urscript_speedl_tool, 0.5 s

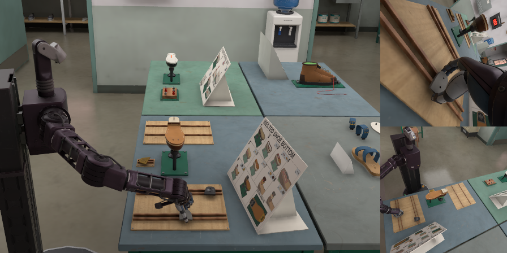R 1 953 1321, 29 96 4, -11 -1 99, 55, tips 12 6 104, 20 73 105, 5 73 106, -8 34 55, -18 33 50. Base. Camera 970, 1 41 91, 100 -2 0

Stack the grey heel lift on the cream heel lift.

speedl(in_tool([0.000, 0.000, 0.000, 0.00, 0.00, 0.00]), a=5)
rq_move(134)
set_thumb([0.001, 0.015, 0.000])
set_index([0.000, -0.005, 0.000])
set_middle([0.000, -0.005, -0.001])
set_ring([0.000, 0.000, -0.007])
set_little([0.002, 0.000, -0.004])
set_base([0.000, 0.000, 0.000])
